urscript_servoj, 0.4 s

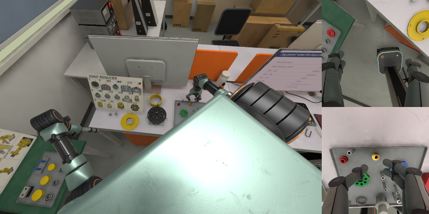R joints -1 42 64 43 -71 114, 363 -565 90, -2 -2 -100, -66 -75 3, 31, tips 0 -24 146, 12 24 146, -12 24 146. L joints 17 -6 93 -6 -110 81, 502 199 243, 0 0 -100, -16 -99 0, 126, tips 0 75 145, 12 -74 147, -12 -74 147. Torso joints 892. Base. Camera 107 -41 886, 39 -30 -87, -60 -80 0
servoj([-0.0173, 0.7279, 1.1256, 0.7590, -1.2388, 1.9852]) # right
rq_move(193) # right
set_thumb([0.000, -0.024, 0.146]) # right
set_index([0.012, 0.024, 0.146]) # right
set_middle([-0.012, 0.024, 0.146]) # right
servoj([0.3024, -0.1116, 1.6243, -0.1124, -1.9265, 1.4054]) # left
rq_move(0) # left
set_thumb([0.000, 0.075, 0.145]) # left
set_index([0.012, -0.074, 0.147]) # left
set_middle([-0.012, -0.074, 0.147]) # left
set_torso([0.892])
set_base([0.000, 0.000, 0.0000])

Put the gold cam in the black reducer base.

servoj([0.0428, 0.6660, 0.9932, 0.6994, -1.1726, 1.9197]) # right
rq_move(192) # right
set_thumb([0.000, -0.025, 0.146]) # right
set_index([0.012, 0.023, 0.147]) # right
set_middle([-0.012, 0.023, 0.147]) # right
servoj([0.3014, -0.1121, 1.6256, -0.1127, -1.9273, 1.4054]) # left
